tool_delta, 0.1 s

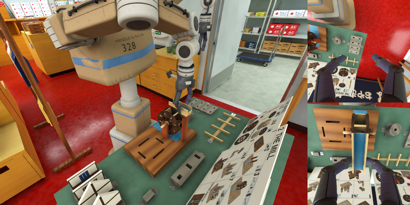R 107 369 528, -1 100 1, 72 0 70, 28, tips 0 -22 146, 0 23 146. L 264 236 888, 0 100 0, 51 0 86, 66, tips 0 42 146, 0 -41 146. Base. Camera 597, -2 55 84, 100 4 0

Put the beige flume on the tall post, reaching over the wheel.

R499499504500500500485t500513495i500481493 L500499500500500500501t500500500i500500500 B500500500
